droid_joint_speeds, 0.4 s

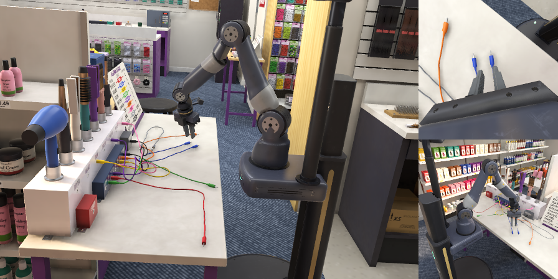R joints 24 36 99 -25 52 119, 389 -227 69, -20 -28 -94, -81 58 0, 22. Torso joints 523. Base. Camera 350 1421 661, -3 -94 -35, -100 0 7

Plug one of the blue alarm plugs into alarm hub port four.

[0.03, 0.01, 0.03, 0.04, 0.02, 0.19, 0.80, 0.000, 0.000, 0.000, 0.000]
